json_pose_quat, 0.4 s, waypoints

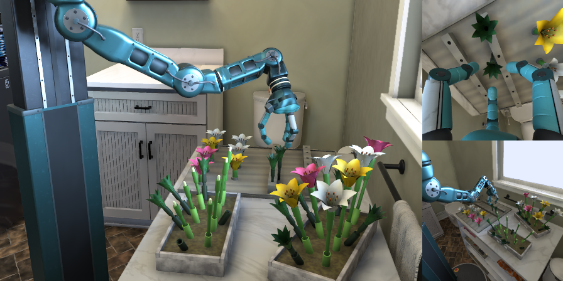R 416 462 142, 0 0 -100, -95 30 0, 55, tips 0 -36 152, 31 18 152, -31 18 152. Base. Camera 1206 -621 585, -67 67 -32, 71 71 0
{"arm": {"position": [0.416, 0.462, 0.142], "rotation": [0.002, 0.591, -0.807, 0.000], "gripper": 0.055, "thumb": [0.000, -0.036, 0.152], "index": [0.031, 0.018, 0.152], "middle": [-0.031, 0.018, 0.152]}, "base": [0.000, 0.000, 0.000]}

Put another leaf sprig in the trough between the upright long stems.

{"arm": {"position": [0.416, 0.464, 0.093], "gripper": 0.034, "thumb": [0.000, -0.024, 0.152], "index": [0.021, 0.012, 0.152], "middle": [-0.021, 0.012, 0.152]}}
